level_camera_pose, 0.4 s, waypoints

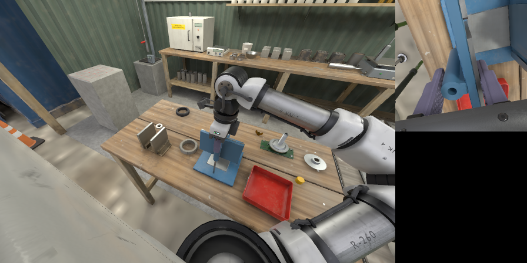R 77 361 305, -1 100 -1, 45 1 89, 40. Base. Camera 562, 0 70 72, 100 0 0
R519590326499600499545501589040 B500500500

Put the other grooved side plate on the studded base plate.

R519594326499600500545501589000
